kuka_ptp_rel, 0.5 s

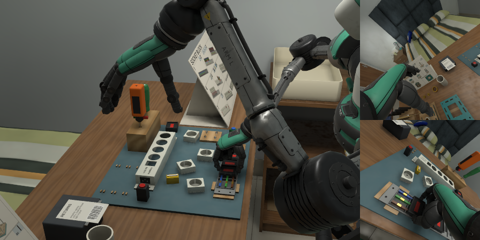R joints 63 64 -92 132 21 -70 84, 389 -160 40, 1 1 -100, 100 -2 0, 28, tips 14 17 124, 14 75 125, 6 45 63, -10 43 56, -22 42 51. L joints 94 57 -44 98 72 -105 31, 496 299 462, 1 -1 -100, -100 0 -1, 96, tips 15 12 123, 21 -106 124, 4 -106 125, -13 -107 122, -28 -104 102. Torso joints 299. Base. Camera 287 948 775, 20 -87 -45, -98 -20 -3

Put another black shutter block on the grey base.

R: PTP_REL {A1 -0.53, A2 -0.61, A3 -0.22, A4 -0.54, A5 -0.76, A6 0.05, A7 0.39}
R: GRIP(13.0)
L: PTP_REL {A1 -0.03, A2 0.06, A3 0.03, A4 0.00, A5 0.03, A6 0.03, A7 -0.04}
